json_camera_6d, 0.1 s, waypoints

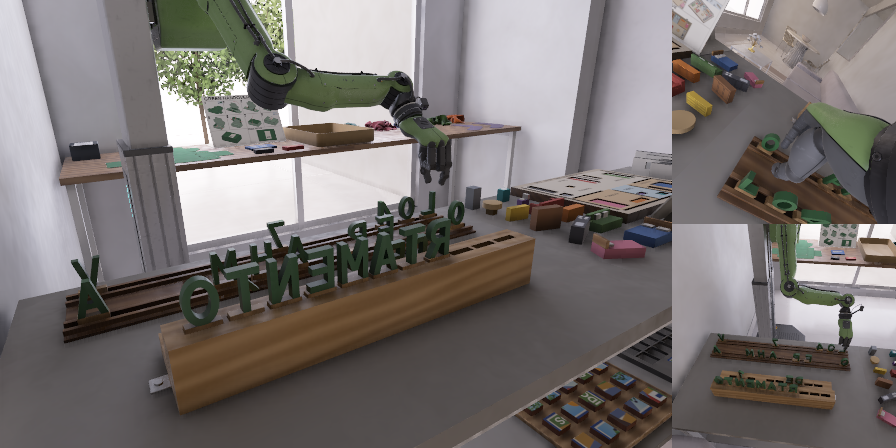R 219 -101 923, 11 96 27, 49 18 -85, 15, tips 15 26 124, 15 68 125, 6 44 74, -10 40 66. Base. Camera 321, -3 -95 -32
{"arm": {"position": [0.219, -0.101, 0.923], "rotation": [0.866, -0.222, 0.448, 0.489, 0.185, -0.853], "gripper": 0.015, "thumb": [0.015, 0.026, 0.124], "index": [0.015, 0.068, 0.125], "middle": [0.006, 0.044, 0.074], "ring": [-0.010, 0.040, 0.066]}, "base": [0.000, 0.000, 0.000]}

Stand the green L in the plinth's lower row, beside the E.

{"arm": {"position": [0.224, -0.084, 0.966], "rotation": [0.856, -0.320, 0.406, 0.487, 0.233, -0.842], "gripper": 0.015, "thumb": [0.015, 0.026, 0.124], "index": [0.014, 0.068, 0.125], "middle": [0.006, 0.044, 0.074], "ring": [-0.010, 0.040, 0.065]}, "base": [0.000, 0.000, 0.001]}
